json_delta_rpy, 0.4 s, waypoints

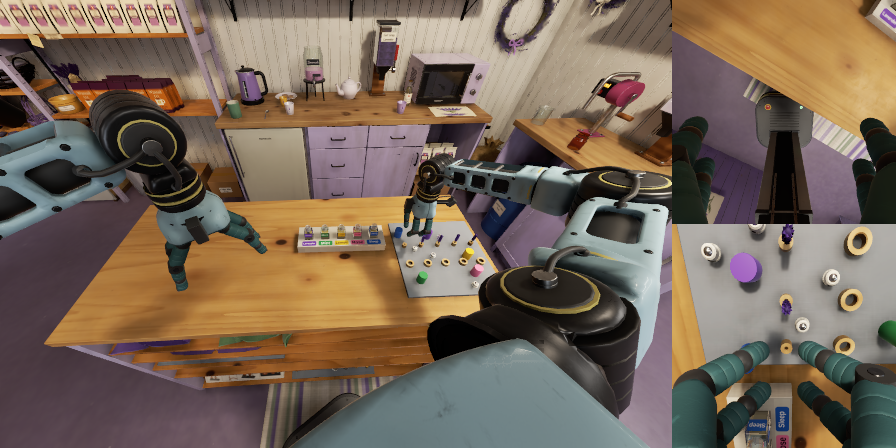R 381 -511 101, 1 1 -100, -86 51 0, 21, tips 19 -19 131, 19 19 131, -19 19 131, -19 -19 131. L 409 8 313, 0 0 -100, 0 -100 0, 112, tips 19 66 131, 19 -66 131, -19 -66 131, -19 66 131. Head -33 47. Camera 111 -38 636, 57 -37 -73, -54 -84 0

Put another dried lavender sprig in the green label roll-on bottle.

{"right": {"position": {"x": -15.9, "y": -21.5, "z": -8.0}, "rotation": {"roll": -0.4, "pitch": 0.2, "yaw": 0.0}, "thumb": {"thumb_x": 0.0, "thumb_y": -0.1, "thumb_z": 0.0}, "index": {"index_x": 0.0, "index_y": 0.1, "index_z": 0.0}, "middle": {"middle_x": 0.0, "middle_y": 0.1, "middle_z": 0.0}, "ring": {"ring_x": 0.0, "ring_y": -0.1, "ring_z": -0.1}}, "left": {"position": {"x": 0.2, "y": -0.3, "z": -0.1}}, "head": {"pan": 0.8, "tilt": 0.1}}
